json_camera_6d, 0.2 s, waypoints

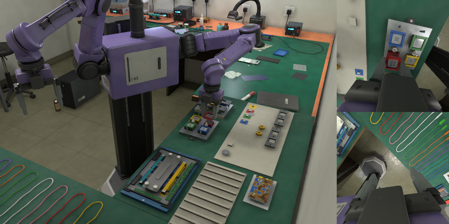R -390 -21 934, 1 85 53, -88 26 -40, 94. L 177 11 1290, 1 85 53, -88 -25 40, 40. Base. Camera 1563, -1 -85 -53
{"right": {"position": [-0.390, -0.021, 0.934], "rotation": [0.471, 0.463, -0.751, -0.882, 0.256, -0.396], "gripper": 0.094}, "left": {"position": [0.177, 0.011, 1.290], "rotation": [-0.473, 0.473, -0.744, -0.881, -0.248, 0.403], "gripper": 0.040}, "base": [0.000, 0.000, 0.000]}

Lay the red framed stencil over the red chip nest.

{"right": {"position": [-0.390, -0.021, 0.934], "rotation": [0.471, 0.463, -0.751, -0.882, 0.256, -0.395], "gripper": 0.094}, "left": {"position": [0.177, 0.028, 1.302], "rotation": [-0.472, 0.473, -0.744, -0.882, -0.247, 0.402], "gripper": 0.036}, "base": [0.000, 0.000, 0.000]}
